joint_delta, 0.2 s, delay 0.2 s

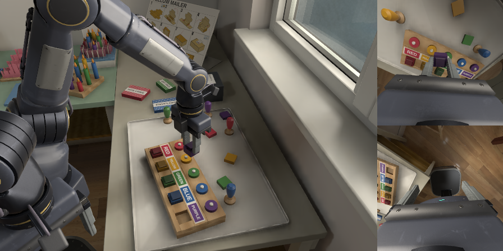R joints -58 35 -19 92 -5 68 43, 373 56 251, 0 0 -100, 0 -100 0, 110. L joints -12 28 -75 111 23 45 9, 289 484 121, 0 1 -100, 98 -18 0, 32. Torso joints 483. Base. Camera 680 20 688, -50 59 -63, 77 64 -2

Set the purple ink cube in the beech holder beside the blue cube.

R500500500501500499500500 L352539518539494479552494 B500500500
